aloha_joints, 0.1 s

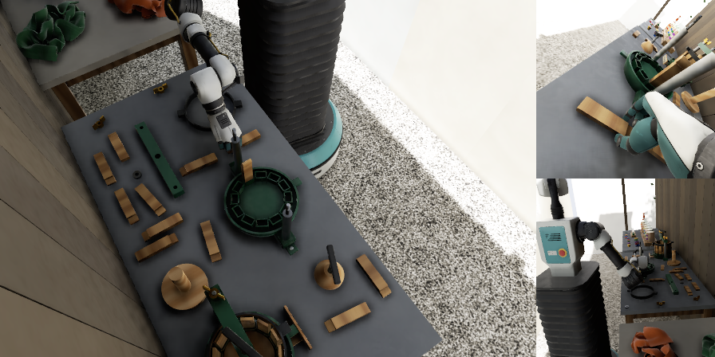R joints -10 35 105 36 -54 -2, 404 -373 18, 0 1 -100, 98 18 0, 14, tips 15 25 125, 15 65 126, 7 43 74, -10 40 66, -22 39 59. Torso joints 373. Base. Camera 1122 -530 1104, -45 17 -87, 37 93 -1
[-0.176, 0.618, 1.839, 0.624, -0.945, -0.028, 0.15, 0.015, 0.025, 0.125, 0.015, 0.065, 0.126, 0.007, 0.043, 0.074, -0.010, 0.040, 0.066, -0.022, 0.039, 0.059, 0.373, 0.000, 0.000, 0.000]

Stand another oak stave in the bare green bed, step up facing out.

[-0.182, 0.634, 1.869, 0.623, -0.961, -0.003, 0.12, 0.015, 0.027, 0.124, 0.015, 0.064, 0.125, 0.007, 0.044, 0.073, -0.010, 0.040, 0.065, -0.021, 0.039, 0.058, 0.373, 0.000, 0.000, 0.000]
